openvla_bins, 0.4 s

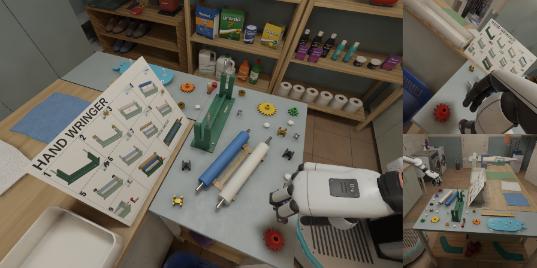R 226 198 444, 1 58 81, -96 -23 17, 28, tips 22 42 176, 34 91 178, 9 91 178, -14 57 94, -31 55 84. Base. Camera 593, 0 -59 -81

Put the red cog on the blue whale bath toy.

109 167 137 128 130 130 51 128 128 128 128 128 128 128 128 128 128 128 128 128 128 128 128 128 128
